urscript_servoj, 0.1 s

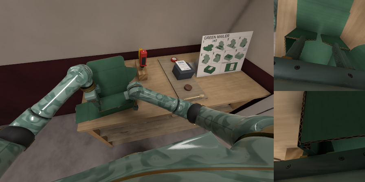R joints 35 19 -56 99 41 -102 82, 491 -89 26, 52 -2 -86, -8 99 -7, 15. L joints 51 23 -54 94 99 -133 16, 465 132 84, 1 1 -100, 100 8 1, 65. Torso joints 404. Base. Head -15 53. Camera 113 -19 573, 58 -16 -80, -26 -97 0
servoj([0.6139, 0.3261, -0.9814, 1.7323, 0.7203, -1.7752, 1.4337]) # right
rq_move(221) # right
servoj([0.8935, 0.3990, -0.9399, 1.6375, 1.7226, -2.3207, 0.2774]) # left
rq_move(105) # left
set_torso([0.404])
set_base([0.000, 0.000, 0.0000])
set_head([-0.2610, 0.9254])

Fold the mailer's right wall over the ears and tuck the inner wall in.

servoj([0.6017, 0.3514, -0.9732, 1.7450, 0.6980, -1.6828, 1.4276]) # right
rq_move(237) # right
servoj([0.9076, 0.4071, -0.9551, 1.6417, 1.7549, -2.3336, 0.3009]) # left
rq_move(102) # left
set_base([0.000, 0.000, -0.0002])
set_head([-0.2598, 0.9256])
